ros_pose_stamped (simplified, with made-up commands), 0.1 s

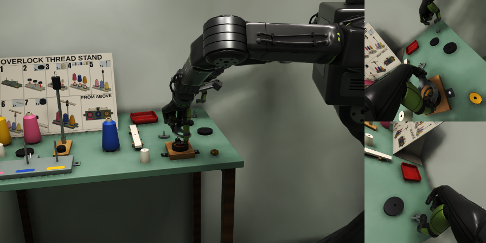R 517 -338 866, 9 -1 -100, 96 -25 9, 16, tips 17 26 107, 17 68 108, 6 44 74, -10 40 66, -22 39 60. L 502 -8 867, -2 0 -100, -52 85 1, 75, tips 14 -5 124, 25 -99 126, 6 -91 125, -10 -43 56, -22 -42 51. Base. Camera 285 1137 1332, 17 -92 -34, -98 -18 -1
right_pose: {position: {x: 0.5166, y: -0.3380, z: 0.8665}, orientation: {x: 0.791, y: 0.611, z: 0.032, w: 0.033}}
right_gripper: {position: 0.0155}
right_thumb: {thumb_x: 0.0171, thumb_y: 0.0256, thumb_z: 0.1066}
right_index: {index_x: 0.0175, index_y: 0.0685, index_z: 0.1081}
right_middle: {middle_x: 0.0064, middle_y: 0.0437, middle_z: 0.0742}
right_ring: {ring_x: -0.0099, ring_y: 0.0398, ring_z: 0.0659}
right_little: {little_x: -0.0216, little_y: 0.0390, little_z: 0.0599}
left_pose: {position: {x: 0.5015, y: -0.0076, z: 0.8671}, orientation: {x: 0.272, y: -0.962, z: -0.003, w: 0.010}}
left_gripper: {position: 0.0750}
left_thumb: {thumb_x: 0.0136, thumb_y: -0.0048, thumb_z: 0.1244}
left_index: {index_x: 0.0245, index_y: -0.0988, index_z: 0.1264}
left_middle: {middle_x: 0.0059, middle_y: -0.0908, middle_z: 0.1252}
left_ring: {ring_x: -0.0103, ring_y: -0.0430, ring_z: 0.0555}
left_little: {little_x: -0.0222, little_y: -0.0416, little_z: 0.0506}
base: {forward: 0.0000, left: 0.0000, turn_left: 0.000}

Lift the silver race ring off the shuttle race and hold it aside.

right_pose: {position: {x: 0.5162, y: -0.3076, z: 0.8772}, orientation: {x: 0.791, y: 0.611, z: 0.032, w: 0.034}}
right_gripper: {position: 0.0097}
right_thumb: {thumb_x: 0.0171, thumb_y: 0.0296, thumb_z: 0.1066}
right_index: {index_x: 0.0175, index_y: 0.0635, index_z: 0.1081}
right_middle: {middle_x: 0.0064, middle_y: 0.0437, middle_z: 0.0735}
right_ring: {ring_x: -0.0099, ring_y: 0.0398, ring_z: 0.0660}
right_little: {little_x: -0.0206, little_y: 0.0390, little_z: 0.0595}
left_pose: {position: {x: 0.5091, y: -0.0043, z: 0.8812}, orientation: {x: 0.268, y: -0.963, z: -0.003, w: 0.010}}
left_gripper: {position: 0.0604}
left_thumb: {thumb_x: 0.0156, thumb_y: -0.0188, thumb_z: 0.1244}
left_index: {index_x: 0.0215, index_y: -0.0938, index_z: 0.1274}
left_middle: {middle_x: 0.0072, middle_y: -0.0842, middle_z: 0.1246}
left_ring: {ring_x: -0.0104, ring_y: -0.0433, ring_z: 0.0551}
left_little: {little_x: -0.0217, little_y: -0.0417, little_z: 0.0510}
